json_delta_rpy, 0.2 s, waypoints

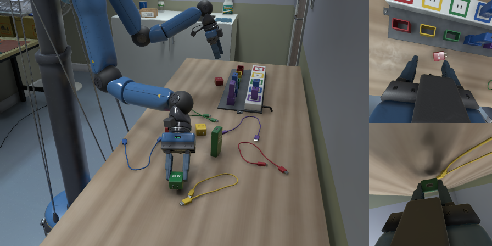R 332 -628 893, -12 -73 -67, 97 -22 6, 37. L 601 194 989, 32 -12 -94, -33 -94 0, 63. Base. Camera 276 -1391 1478, 9 88 -48, 100 -10 0

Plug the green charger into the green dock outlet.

{"right": {"position": {"x": 12.0, "y": 27.6, "z": 20.9}, "rotation": {"roll": 3.4, "pitch": -6.7, "yaw": -3.5}, "grip": 0.00}, "left": {"position": {"x": 0.0, "y": 0.2, "z": 0.0}}, "base": {"forward": 0.0, "left": 0.1, "turn_left": 0.0}}
